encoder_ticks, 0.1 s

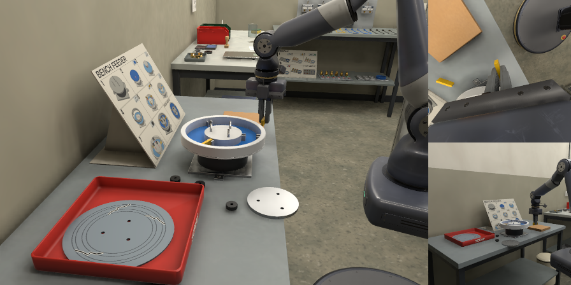R joints -2 30 87 0 65 89, 493 18 90, -3 0 -100, -100 -5 3, 7. Torso joints 455. Camera 216 1001 479, 37 -83 -42, -91 -42 1
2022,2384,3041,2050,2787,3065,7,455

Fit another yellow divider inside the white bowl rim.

1974,2370,3007,2032,2848,2854,0,455
